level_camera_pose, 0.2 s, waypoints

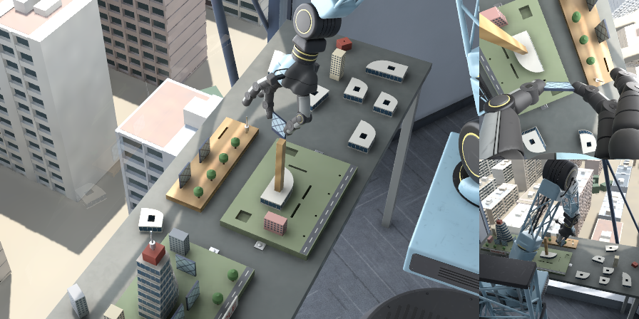R 97 1305 1392, -27 95 -16, -61 -5 79, 45, tips 0 -36 176, 30 94 176, 0 33 177, -30 108 170. Base. Camera 1466, 0 72 69, 100 0 0
R524826598473595484439495579045t500500500i500500500m500500500r500500500 B500500500

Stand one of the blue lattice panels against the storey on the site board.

R533833592479595476419497558031t500508498m500489498
